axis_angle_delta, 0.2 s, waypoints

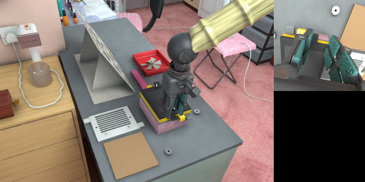R 636 -99 142, 1 0 -100, 44 90 1, 35. Base. Camera 332 394 705, 52 -55 -65, -71 -70 2

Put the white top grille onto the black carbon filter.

position: 8.5 5.6 -2.0; rotation: 0.00 0.01 -1.00 26.1; gripper: 4.0
base: -0.1 0.0 0.0
